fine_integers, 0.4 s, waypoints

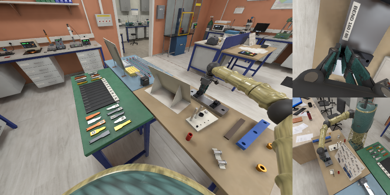R 988 -233 60, 1 0 -100, -79 61 0, 14. Base. Camera 131 26 614, 72 24 -66, 32 -95 0
98833,-23320,5991,-13879,28092,7,1391,0,0,0

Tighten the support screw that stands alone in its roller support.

97943,-25158,5993,-13902,28109,17,1364,-1,0,0
